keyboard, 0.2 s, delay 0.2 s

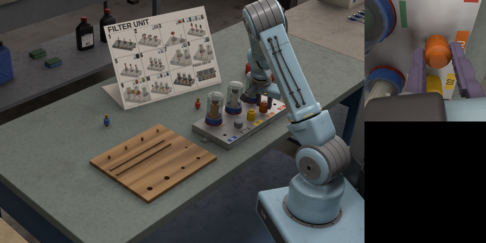R 309 1008 1678, 10 98 17, 87 -1 -49, 28. Base. Camera 1918, 2 55 84, 100 -4 0

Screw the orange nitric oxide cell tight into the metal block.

> a1 w1 e1 z10
